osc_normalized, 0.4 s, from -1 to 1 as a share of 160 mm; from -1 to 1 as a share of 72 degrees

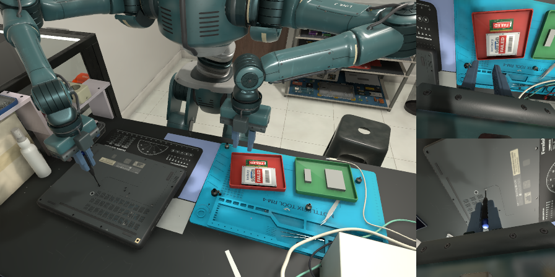R 502 -146 125, -1 0 -100, -99 13 1, 10. L 328 225 150, -1 0 -100, 4 100 0, 28. Base. Camera 824 327 625, -69 -28 -67, -35 94 -3

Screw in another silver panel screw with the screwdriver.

[-0.001, 0.001, 0.060, 0.001, 0.003, -0.097, 1.00, 0.000, 0.000, 0.000, 0.000, 0.000, 0.000, 0.49, 0.000, 0.000, 0.000]
